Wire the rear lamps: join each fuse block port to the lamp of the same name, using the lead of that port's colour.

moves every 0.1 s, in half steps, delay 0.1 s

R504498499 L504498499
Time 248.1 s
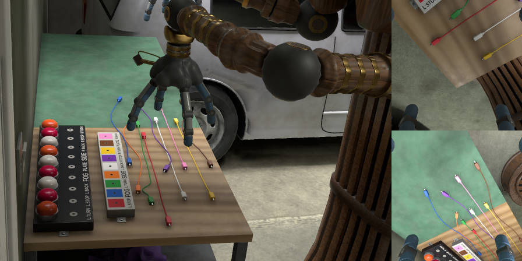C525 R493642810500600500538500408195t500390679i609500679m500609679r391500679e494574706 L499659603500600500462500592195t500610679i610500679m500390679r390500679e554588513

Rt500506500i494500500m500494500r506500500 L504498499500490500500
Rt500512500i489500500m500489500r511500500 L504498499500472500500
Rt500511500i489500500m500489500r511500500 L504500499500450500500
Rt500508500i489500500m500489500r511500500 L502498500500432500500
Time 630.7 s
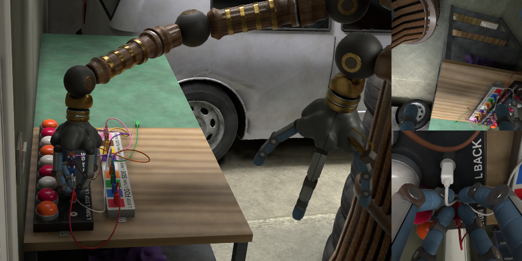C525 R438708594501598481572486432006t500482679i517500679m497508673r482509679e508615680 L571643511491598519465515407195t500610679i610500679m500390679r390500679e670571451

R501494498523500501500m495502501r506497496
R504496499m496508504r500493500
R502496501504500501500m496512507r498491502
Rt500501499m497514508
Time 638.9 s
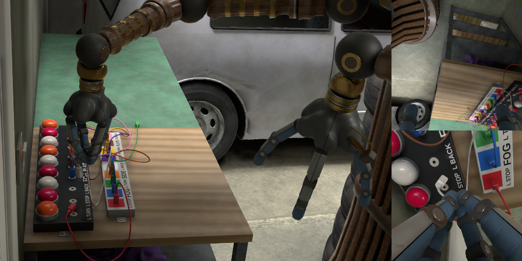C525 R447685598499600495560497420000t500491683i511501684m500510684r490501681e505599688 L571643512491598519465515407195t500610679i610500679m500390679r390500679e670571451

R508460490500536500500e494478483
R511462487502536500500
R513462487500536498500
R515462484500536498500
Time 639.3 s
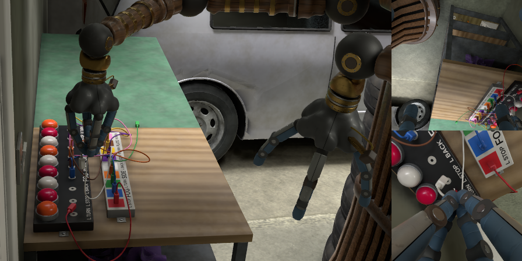C525 R448677595498600497535498406000t500492683i511501684m500510684r490501681e505595686 L571643511491598519465515407195t500610679i610500679m500390679r390500679e670571451

R517464486500536500500
R519466483500536500500e498482482
R521468483502536500500e500480482
R522468482502534500500e500482482
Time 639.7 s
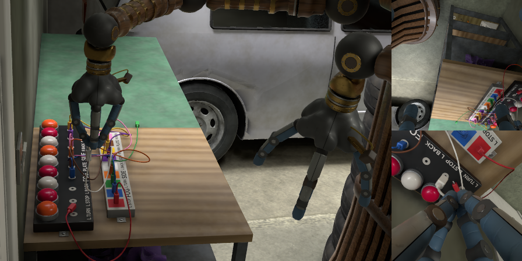C525 R452669591497600497508497400000t500492683i511501684m500510684r490501681e504590684 L571643512491598519465515407195t500610679i610500679m500390679r390500679e670571451

R525472484500536498500e498486482
R527474483500536498500
R529476483500536500500
R531476484500536500500
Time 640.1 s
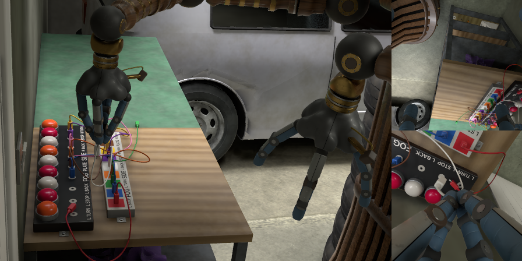C525 R457663586497600498481498402000t500492683i511501684m500510684r490501681e504587682 L571643511491598519465515407195t500610679i610500679m500390679r390500679e670571451

R536480485500536498500
R536484485500536498500
R536486485500536498500e500492484
R538488487500536498500e499492486
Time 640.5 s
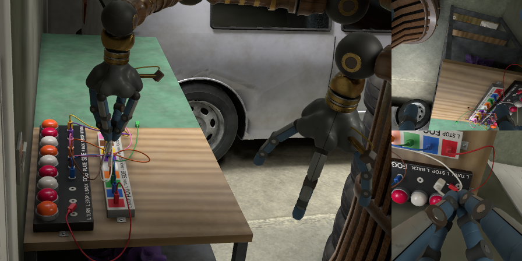C525 R464660582497600499454498411000t500492683i511501684m500510684r490501681e504585680 L571643512491598519465515407195t500610679i610500679m500390679r390500679e670571451

R538490489500536500500e499496488
R541494490500536500500e500500490
R541494492500536498500e500502490
R542496494500536498500e500500492
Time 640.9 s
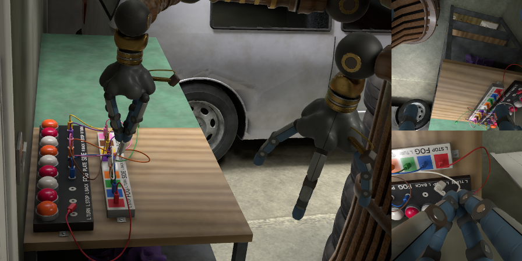C525 R471658580497600500434498425000t500492683i511501684m500510684r490501681e504584680 L571643511491598519465515407195t500610679i610500679m500390679r390500679e670571451

R542498496500536498500e499502494
R541500498500536498500e501502498
R541502500500536498500
R542506502500536498500
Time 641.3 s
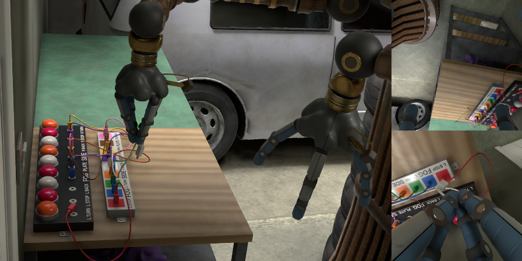C525 R481658578498600501414499449000t500492683i511501684m500510684r490501681e504584680 L571643512491598519465515407195t500610679i610500679m500390679r390500679e670571451

R542504502500536498500
R541506507500536498500
R541508509500536500500e499504504
R542508511500536500500e499500506
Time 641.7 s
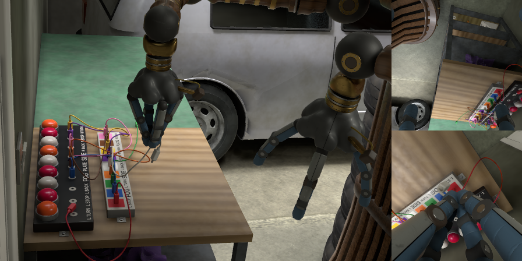C525 R490660578499600501403499474000t500492683i511501684m500510684r490501681e504586682 L571643511491598519465515407195t500610679i610500679m500390679r390500679e670571451

R540508511500536498500
R538510513500536498500
R537512518500536498500
R536512520500536498500
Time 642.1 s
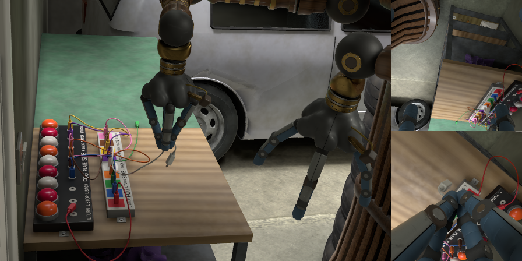C525 R498662580500600501400500502000t500492683i511501684m500510684r490501681e504587685 L571643511491598519465515407195t500610679i610500679m500390679r390500679e670571451

R534510521500536498500e501508514
R529508518500536500500e501502512
R524506515500534500500e501504512
R517504512500526498500
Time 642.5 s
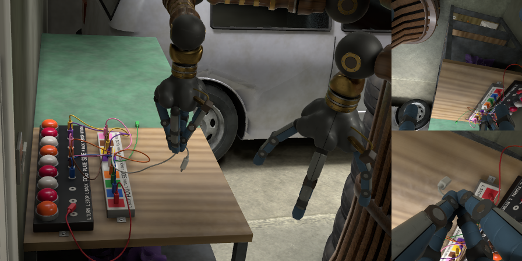C525 R505665584500600501404500529000t500492683i511501684m500510684r490501681e505588688 L571643512491598519465515407195t500610679i610500679m500390679r390500679e670571451

R508500508500518498500
R505500505
R503498503500502500500
hold
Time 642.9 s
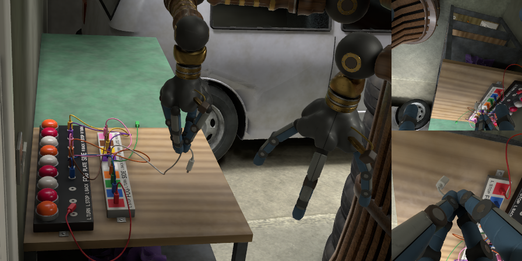C525 R506665585501600500408501540000t500492683i511501684m500510684r490501681e505589689 L571643512491598519465515407195t500610679i610500679m500390679r390500679e670571451

hold
hold
hold
hold
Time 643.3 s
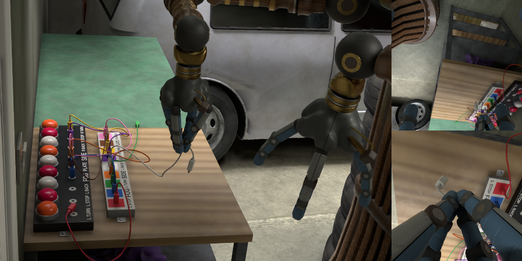C525 R506665585501600500408501540000t500492683i511501684m500510684r490501681e505589689 L571643511491598519465515407195t500610679i610500679m500390679r390500679e670571451

hold
hold
hold
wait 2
R504510507494502491500
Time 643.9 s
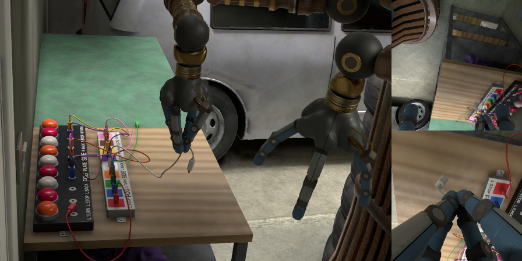C525 R506665585501600500408501540000t500492683i511501684m500510684r490501681e505589689 L571643511491598519465515407195t500610679i610500679m500390679r390500679e670571451

R508522515489504480500
R515544527487504472500
R521564536487504470500e518578551
R527580543487504470500e526588557
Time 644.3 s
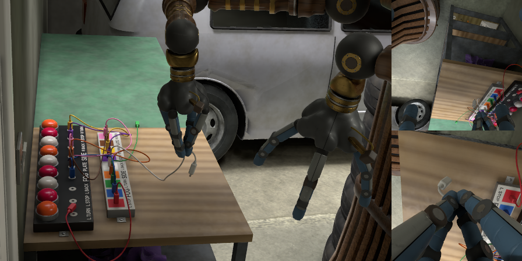C525 R509672588516598493411518541000t500492683i511501684m500510684r490501681e508602699 L571643511491598519465515407195t500610679i610500679m500390679r390500679e670571451

R532588546487506470500e533592562
R532594548486506468500e541594560
R531590544487504470500e546592553
R525582537488504474500e541580535
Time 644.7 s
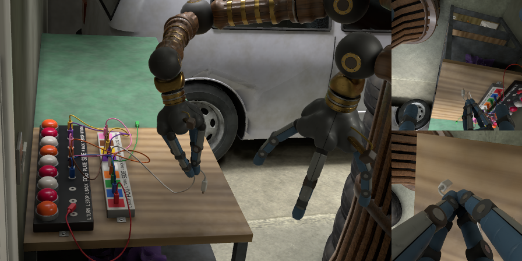C525 R516692597538591482419542541000t500492683i511501684m500510684r490501681e516622712 L571642512491598519465515407195t500610679i610500679m500390679r390500679e670571451

R519572528491504478500e537568524
R510558516492502483500e527550508
R504548507496502491500
R497538505
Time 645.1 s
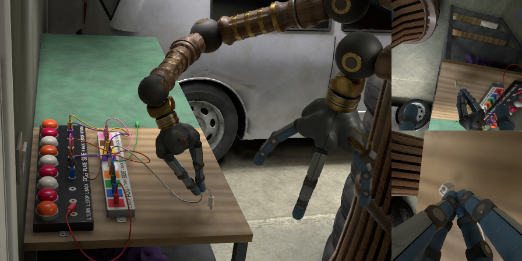C525 R520707602551582475428557539000t500492683i511501684m500510684r490501681e523634715 L571643512491598519465515407195t500610679i610500679m500390679r390500679e670571451

R493532506500500500500
R491528506
R490526509
R490518509
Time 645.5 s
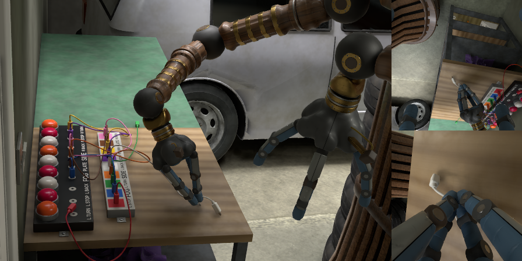C525 R518714602552582474428558539000t500492683i511501684m500510684r490501681e524637714 L571643511491598519465515407195t500610679i610500679m500390679r390500679e670571451

R492510508
R493506506
R495504505
hold
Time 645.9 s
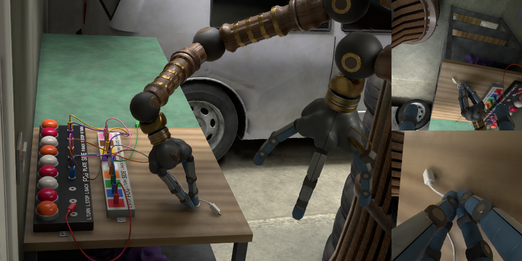C525 R516716604551582474428557539000t500492683i511501684m500510684r490501681e524638714 L571643512491598519465515407195t500610679i610500679m500390679r390500679e670571451

hold
hold
R499496502504500509500t500514493i481499490m500480490r515499491
R495494503509500519500t500503497i495499494m500494495r503499495
R495492505511500522500t500485499i516499499m500511498r485499498e482464500
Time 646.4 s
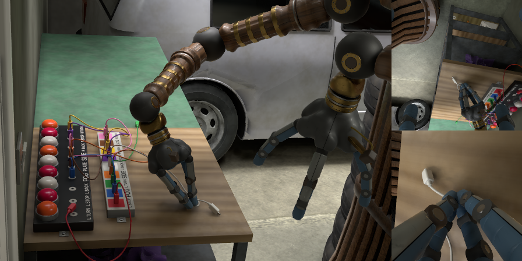C525 R515716604547585476426553541000t500492683i511501684m500510684r490501681e523635714 L571643512491598519465515407195t500610679i610500679m500390679r390500679e670571451

R495492505512500524500t500477498i517499495m500523498r479499499e479462499
R493494506512500526500t500477497i521500497m500525498r479500500e483468496
R493496506512500526500t500484498m500517497e484470494
R493498506510500524500t500495498i509500500m500507498e483468490
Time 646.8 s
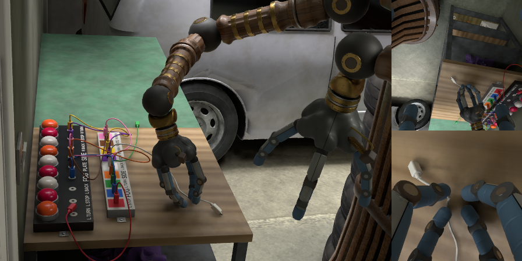C525 R513715605531594485418535545041t500469680i528500679m500530681r470500678e519628714 L571643511491598519465515407195t500610679i610500679m500390679r390500679e670571451

R495502505510500524500e484472485
R497502505511500522500
R498502507508500517500
R499502504504500509500
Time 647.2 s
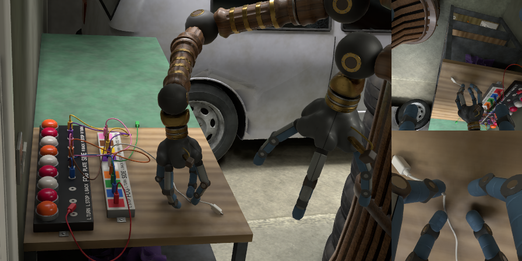C525 R511716606515599493413517547048t500466679i534500679m500533679r466500679e516623712 L571643511491598519465515407195t500610679i610500679m500390679r390500679e670571451

hold
hold
R500498502
hold
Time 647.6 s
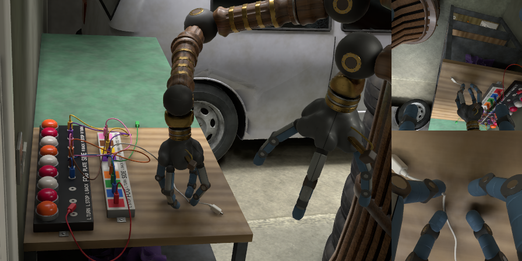C525 R511717606512599494413514547048t500466679i534500679m500533679r466500679e516623711 L571643512491598519465515407195t500610679i610500679m500390679r390500679e670571451

hold
R501496504492500510500
R501494506484500520500
R504494507481500523500
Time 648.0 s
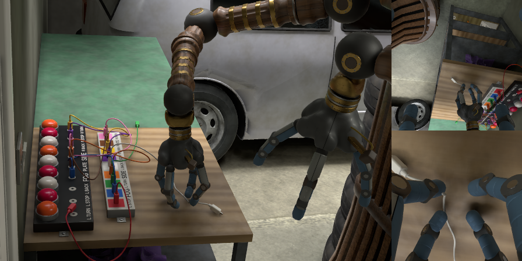C525 R510716606507599490412511547048t500466679i534500679m500533679r466500679e518623716 L571643511491598519465515407195t500610679i610500679m500390679r390500679e670571451

R506496507482500521500
R505500505491500513500
R502504501
R500506500e497498497
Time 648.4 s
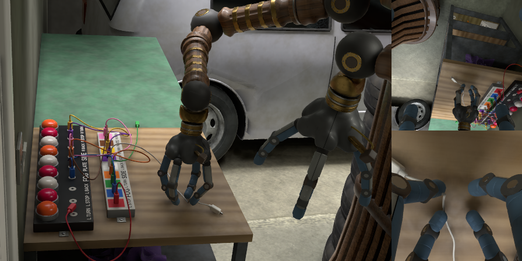C525 R511716607495598481411505546048t500466679i534500679m500533679r466500679e521625721 L571642512491598519465515407195t500610679i610500679m500390679r390500679e670571451

R500506502e497498497
R501504504e500502498
R501506504e500502500
R500506502r500500501
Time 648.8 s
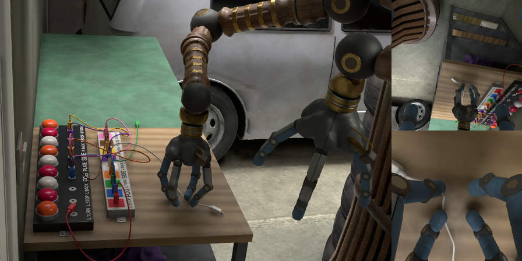C525 R511717606496598481411505546048t500466679i534500679m500533679r467500678e521625721 L571643511491598519465515407195t500610679i610500679m500390679r390500679e670571451

hold
hold
Rr498501502
hold
R500508502
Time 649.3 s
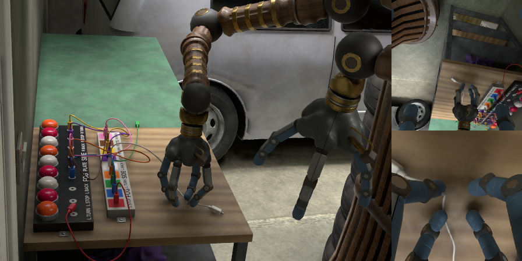C525 R510717607496598482411505546048t500466679i534500679m500533679r467500678e521625721 L571643512491598519465515407195t500610679i610500679m500390679r390500679e670571451

Rr498501502
hold
R500508500
Rt500501500r496501503
hold
Rt500488500r496502503
